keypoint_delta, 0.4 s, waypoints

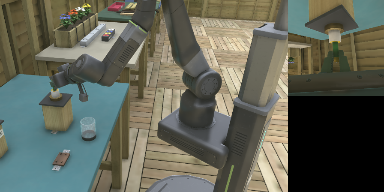R -320 428 868, -69 50 52, -60 0 -80, 13. Base. Camera 628, 2 48 88, 100 -4 0

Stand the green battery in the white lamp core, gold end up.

R500509500498500496503500503 B500500500
